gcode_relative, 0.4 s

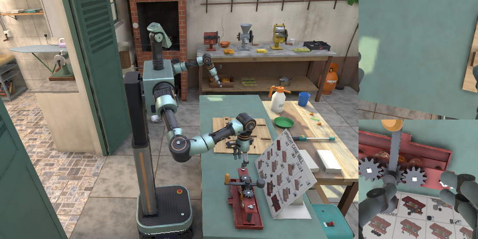R 425 -488 256, 0 0 -100, -9 100 0, 51, tips 0 -35 146, 12 33 147, -12 33 146. L 542 488 253, 44 0 -90, 0 -100 0, 126, tips 0 75 145, 12 -74 147, -12 -74 147. Base. Camera 59 -1385 1100, 6 84 -53, 99 -10 -4

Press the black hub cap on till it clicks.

M2
